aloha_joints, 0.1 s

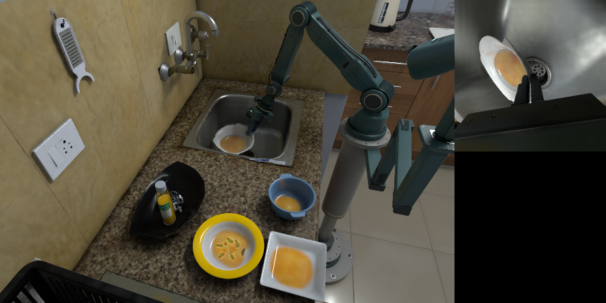R joints 23 52 120 -25 -7 24, 440 -62 768, 39 29 -87, -63 -61 -48, 5. Camera 254 928 1589, 21 -70 -68, -96 -26 -2
[0.409, 0.916, 2.099, -0.440, -0.126, 0.414, 0.05]

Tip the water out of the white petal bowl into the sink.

[0.333, 0.790, 2.135, -0.259, -0.037, 0.496, 0.00]
